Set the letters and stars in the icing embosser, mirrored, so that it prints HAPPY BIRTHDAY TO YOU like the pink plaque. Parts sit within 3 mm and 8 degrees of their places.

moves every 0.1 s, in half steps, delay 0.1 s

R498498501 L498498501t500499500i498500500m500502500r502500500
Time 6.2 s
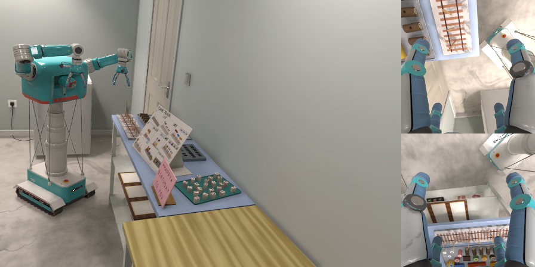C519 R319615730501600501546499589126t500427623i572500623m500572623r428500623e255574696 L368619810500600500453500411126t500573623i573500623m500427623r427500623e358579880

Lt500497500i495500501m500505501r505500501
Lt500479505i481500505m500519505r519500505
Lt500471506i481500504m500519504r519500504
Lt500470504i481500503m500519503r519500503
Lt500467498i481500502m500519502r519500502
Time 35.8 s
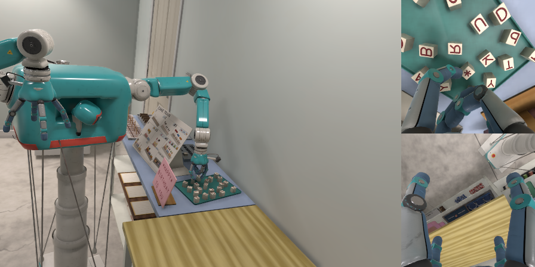C519 R402578445501600501581499558126t500427623i572500623m500572623r428500623e336556439 L521671581506599492554490417000t500476580i520500623m500505596r480500623e505571639

hold
hold
hold
hold
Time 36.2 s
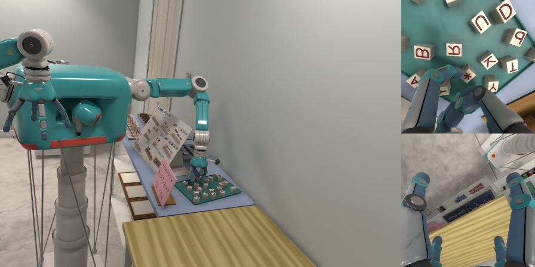C519 R402578445501600501581499558126t500427623i572500623m500572623r428500623e336556439 L521673581506599492554490417000t500476580i520500623m500505596r480500623e505573639

hold
L500496502
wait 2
L498512502
L496526502500502500500
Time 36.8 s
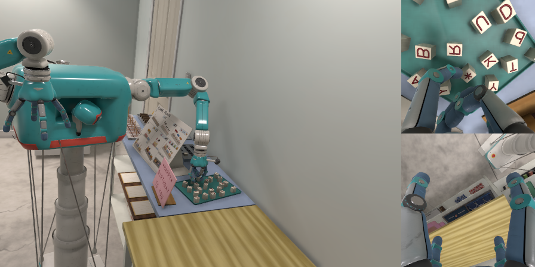C519 R402578445501600501581499558126t500427623i572500623m500572623r428500623e336556439 L521673581506599492554490417000t500476580i520500623m500505596r480500623e505573639

L496528500
L498522500
L500512502
hold
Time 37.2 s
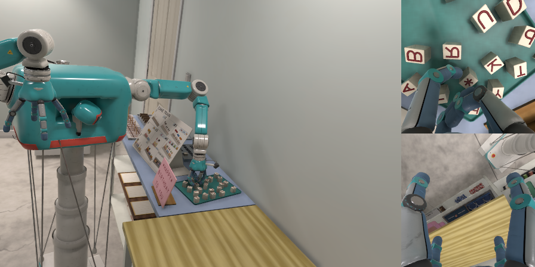C519 R402578445501600501581499558126t500427623i572500623m500572623r428500623e336556439 L521679581506599492554490416000t500476580i520500623m500505596r480500623e506578639

hold
hold
Li492500500r508500501
hold
Lr507500500
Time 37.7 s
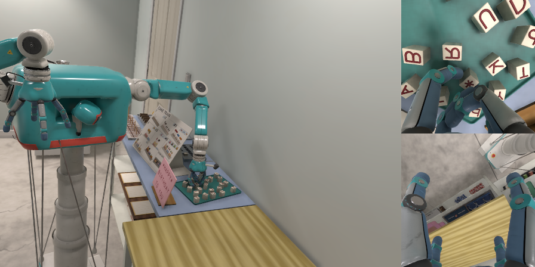C519 R402578445501600501581499558126t500427623i572500623m500572623r428500623e336556439 L521680581506599492554490416000t500476580i517500624m500505596r483500624e506579639

Lr504500499
Li495500498r506500498
Li493500497r508500497
Li490500496r511500496
Li488500495r512500495
Li487500494r513500493
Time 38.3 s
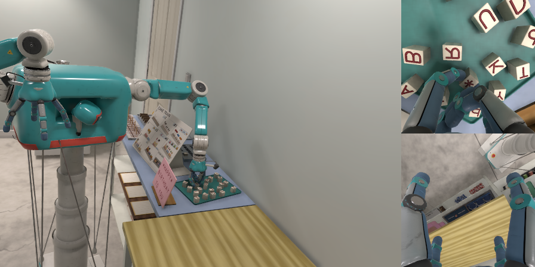C519 R402578445501600501581499558126t500427623i572500623m500572623r428500623e336556439 L521680581506599492554490416000t500476580i514500624m500505596r487500624e506579639

Li485500493r514500493
hold
hold
L498478500
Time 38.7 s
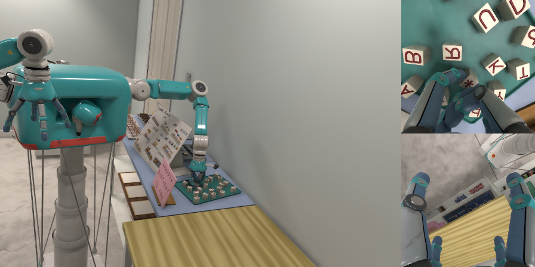C519 R402578445501600501581499558126t500427623i572500623m500572623r428500623e336556439 L521680581506599492554490416000t500476580i513500624m500505596r487500624e506579639

L500458500
L500450502
L501450508500498502500
L505458529500488502500
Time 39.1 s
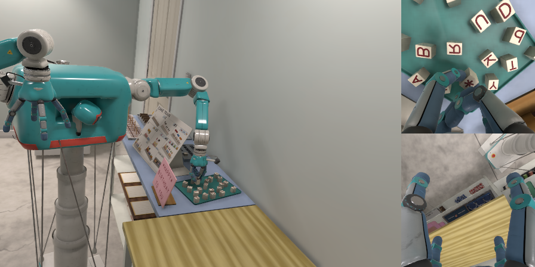C519 R402578445501600501581499558126t500427623i572500623m500572623r428500623e336556439 L521671581506599492554490416000t500476580i513500624m500505596r487500624e505573639

L511468555500476500500
L518478588498462502500
L522484614498450504500
L522488627499444506500
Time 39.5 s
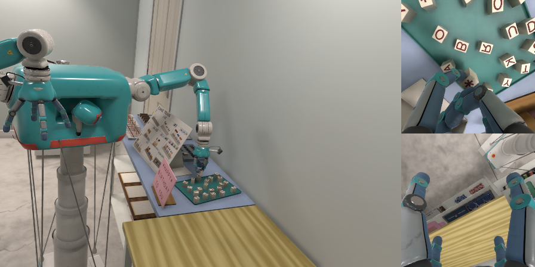C519 R402578445501600501581499558126t500427623i572500623m500572623r428500623e336556439 L524666596506600492571490431000t500476580i513500624m500505596r487500624e502558640

L518492628501442506500
L512496630501442506500
L504498629501442506500
L500500629502442504500
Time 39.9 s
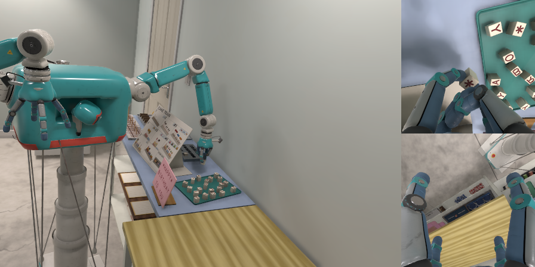C519 R402578445501600501581499558126t500427623i572500623m500572623r428500623e336556439 L527665624504600495595495468000t500476580i513500624m500505596r487500624e497546639

L496502630504442502500
L492506630506442497500
L488510625509444493500
L487514619507446493500
